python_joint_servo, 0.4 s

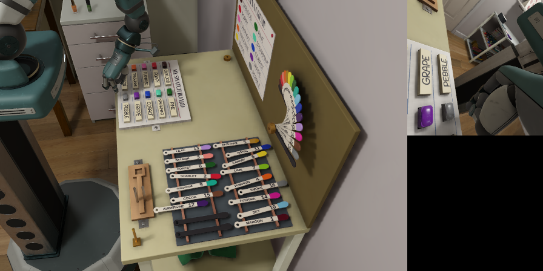R joints -35 41 124 54 165, 274 145 851, -13 10 -99, -68 -73 2, 0, tips 21 44 80, 17 48 125, 6 44 75. Torso joints 675. Base. Camera 444 -781 1633, 9 66 -75, 99 -12 2
arm.servo_j([-0.618, 0.716, 2.171, 0.936, 2.881])
arm.gripper.move(0.000)
arm.move_thumb(0.021, 0.044, 0.080)
arm.move_index(0.017, 0.048, 0.125)
arm.move_middle(0.006, 0.044, 0.075)
torso.move(0.675)
base.move(0.000, 0.000, 0.000)

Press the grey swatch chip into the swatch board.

arm.servo_j([-0.607, 0.728, 2.155, 0.941, 2.879])
arm.move_middle(0.006, 0.043, 0.075)
